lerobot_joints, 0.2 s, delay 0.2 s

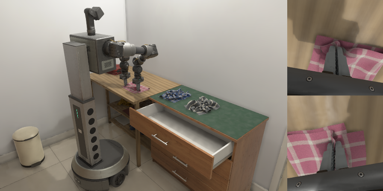R joints 81 8 -122 91 -58 -11 86, 469 -92 805, 3 -1 -100, -100 5 -3, 4. L joints 83 8 -125 91 -54 -9 80, 478 100 805, 3 0 -100, 100 -5 3, 2. Torso joints 807. Base. Camera -1018 -1521 1670, 67 61 -41, 67 -74 -2
{"right_j1.pos": 81.2, "right_j2.pos": 7.7, "right_j3.pos": -121.6, "right_j4.pos": 91.1, "right_j5.pos": -57.6, "right_j6.pos": -10.9, "right_j7.pos": 85.9, "right_grip.pos": 4, "left_j1.pos": 83.1, "left_j2.pos": 7.8, "left_j3.pos": -124.9, "left_j4.pos": 90.5, "left_j5.pos": -54.0, "left_j6.pos": -8.8, "left_j7.pos": 79.9, "left_grip.pos": 2, "t1.pos": 807.0, "forward.pos": 0.0, "left.pos": 0.0, "turn_left.pos": 0.0}

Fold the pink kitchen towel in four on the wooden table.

{"right_j1.pos": 80.4, "right_j2.pos": 7.5, "right_j3.pos": -122.0, "right_j4.pos": 90.0, "right_j5.pos": -56.7, "right_j6.pos": -12.5, "right_j7.pos": 85.6, "right_grip.pos": 2, "left_j1.pos": 82.4, "left_j2.pos": 7.6, "left_j3.pos": -125.5, "left_j4.pos": 89.2, "left_j5.pos": -53.0, "left_j6.pos": -10.2, "left_j7.pos": 78.5, "left_grip.pos": 3, "t1.pos": 806.8, "forward.pos": 0.0, "left.pos": 0.0, "turn_left.pos": 0.0}
